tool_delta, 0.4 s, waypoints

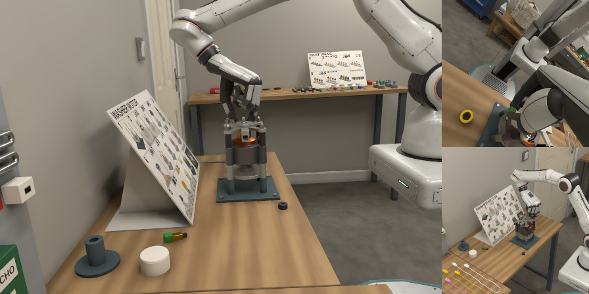R 50 194 954, 0 100 -7, 100 0 -9, 2, tips 22 50 176, 23 82 178, 9 65 89, -15 60 80, -31 59 72. Base. Camera 1165, -2 27 96, 100 6 0

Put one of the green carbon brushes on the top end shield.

R483501501500500500498t502512497i501488496m500500500r500501499l501500500 B500500500
